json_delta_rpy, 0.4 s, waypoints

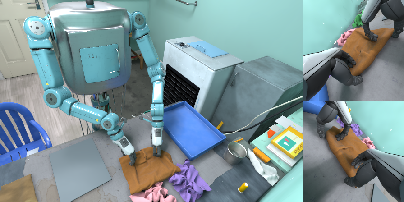R 498 -30 16, 1 2 -100, 97 24 1, 43, tips 15 18 124, 21 76 126, 4 76 125. L 525 114 16, 3 -3 -100, -92 38 -4, 43, tips 15 -17 124, 21 -76 125, 4 -75 125. Base. Camera 945 -253 814, -62 46 -64, 53 84 9

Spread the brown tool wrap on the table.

{"right": {"position": {"x": -4.0, "y": -1.2, "z": -1.1}, "rotation": {"roll": 0.0, "pitch": 0.2, "yaw": 0.0}, "grip": 0.33, "thumb": {"thumb_x": 0.2, "thumb_y": 5.6, "thumb_z": -0.1}, "index": {"index_x": 0.0, "index_y": -6.5, "index_z": -0.5}, "middle": {"middle_x": 0.0, "middle_y": -6.8, "middle_z": -0.1}}, "left": {"position": {"x": -3.5, "y": 1.2, "z": -1.7}, "rotation": {"roll": 0.1, "pitch": 0.3, "yaw": 0.0}, "grip": 0.31, "thumb": {"thumb_x": 0.2, "thumb_y": -7.1, "thumb_z": 0.0}, "index": {"index_x": 0.0, "index_y": 6.6, "index_z": -0.5}, "middle": {"middle_x": 0.0, "middle_y": 5.7, "middle_z": 0.3}}, "base": {"forward": -0.2, "left": 0.0, "turn_left": 0.0}}
